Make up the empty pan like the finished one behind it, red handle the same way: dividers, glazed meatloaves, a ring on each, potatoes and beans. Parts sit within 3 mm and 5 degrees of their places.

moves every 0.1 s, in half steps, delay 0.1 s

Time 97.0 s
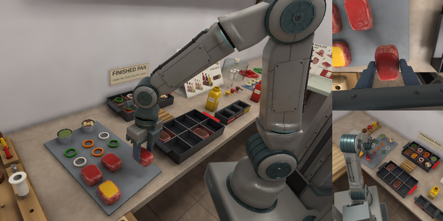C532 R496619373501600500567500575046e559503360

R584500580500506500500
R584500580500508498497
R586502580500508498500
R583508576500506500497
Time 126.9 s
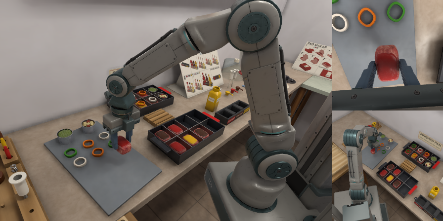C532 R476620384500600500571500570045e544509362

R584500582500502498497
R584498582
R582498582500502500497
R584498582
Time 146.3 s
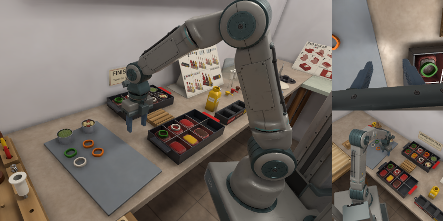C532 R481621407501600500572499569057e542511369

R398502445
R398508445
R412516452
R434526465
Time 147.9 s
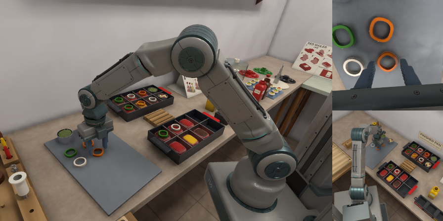C532 R450638390501600499571500570048e517528366

hold
R502502500
R500500500500500500497
hold
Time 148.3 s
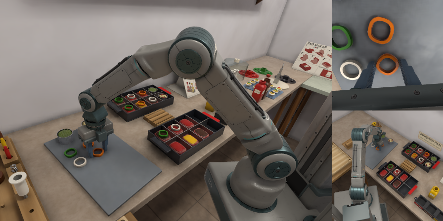C532 R450641390501600499571500570048e517529366

R500500500500500500497
hold
R500500500500500500497
hold
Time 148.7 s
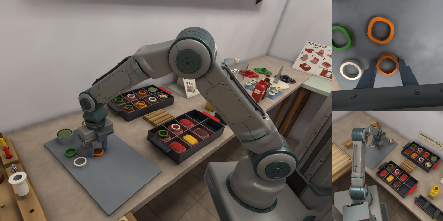C532 R450641390501600499571500570042e517529366

R500496500
R502484500500500500497
R504466502
R518438505
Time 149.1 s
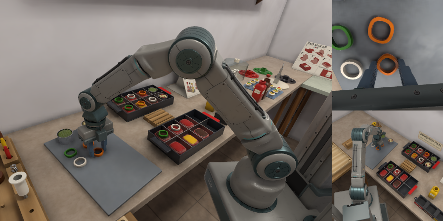C532 R450640390501600499571500570040e517529366

R538422510
R569430517
R593454524500502500500
R607478531
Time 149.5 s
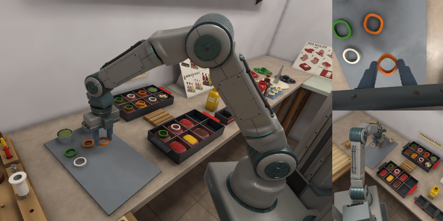C532 R458626392500600499571500570039e527520365

R611490531
R611498531
R611500529
R611500529
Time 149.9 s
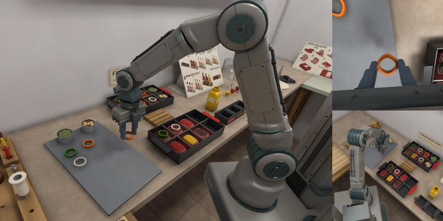C532 R481623398500600499572500570039e542510367

R611500531
R611500531500502500500
R611500531
R613500531
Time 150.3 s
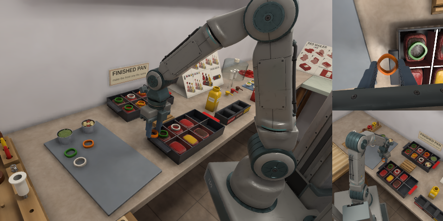C532 R503623404500600499572501569039e557504368

R611500531
R611504531
R607508529502502498500
R589518524
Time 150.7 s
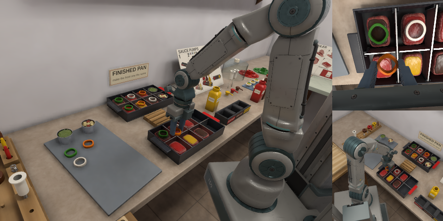C532 R527623411499600499572501569039e570501367

R563526517
R532520509
R510508502
hold
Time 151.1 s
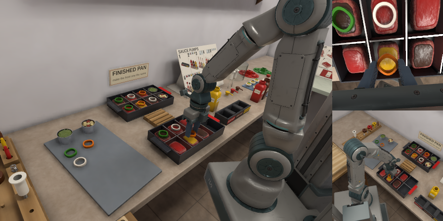C532 R540627414500600499573500568039e573501368

R500500500
R500502502
R502514500
R502528498
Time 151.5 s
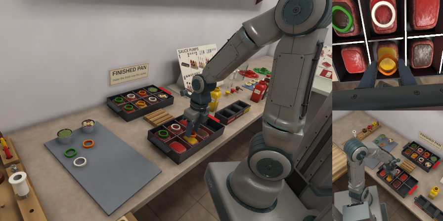C532 R541627414500600500573500568039e573501369

R500530498
R500522500
R500512500
hold
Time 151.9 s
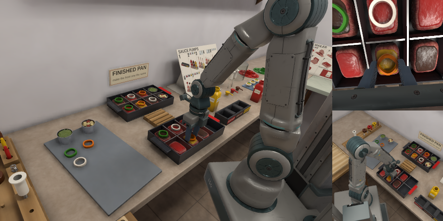C532 R541633414500600500573500568039e568502371

R500500500
hold
R500500500498500500511
hold
hold
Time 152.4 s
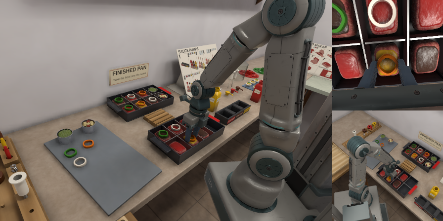C532 R541633414500600499573500568039e567502372

hold
R500496500
R500480500
R494460500500500500507
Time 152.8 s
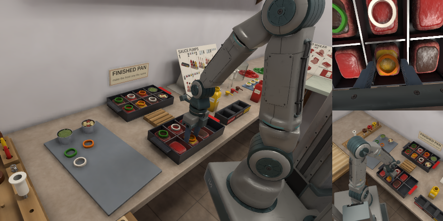C532 R541633414500600499573501568050e567502372

R468446494500496500500
R438446491500492500500
R410462488500488500500
R397482485500488500500
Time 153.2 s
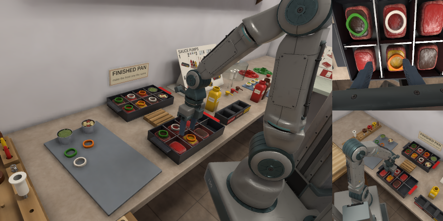C532 R532622413500600499570501571057e573500367

R391494485500490500500
R391498485500490500500
R393500485500488500500
R391502485500488500500
